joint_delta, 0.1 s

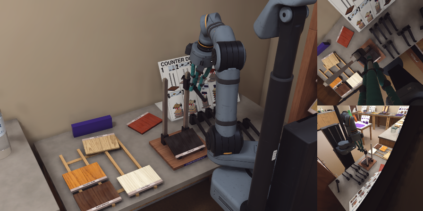R joints -49 73 2 92 -19 87 -51, 491 6 300, 24 1 -97, 1 -100 -1, 22. Torso joints 667. Base. Camera -569 798 1037, 73 -43 -53, -51 -86 0

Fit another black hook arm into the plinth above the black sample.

R465538522609564336539492 B500500500
